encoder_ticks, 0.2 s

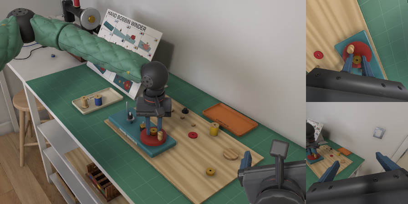R joints 13 56 20 138 -114 60 -10, 626 -396 300, 89 42 -17, 45 -78 43, 110. L joints 104 33 -104 109 -81 80 -62, 713 39 63, 0 0 -100, -69 72 0, 24. Torso joints 499. Camera 129 -547 716, 59 60 -54, 71 -70 1
2201,2682,2278,3620,752,2730,1936,110,3229,2422,868,3286,1124,2963,1339,24,499

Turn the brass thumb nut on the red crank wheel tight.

2201,2682,2279,3620,752,2730,1936,110,3223,2423,876,3284,1122,2970,1287,39,499
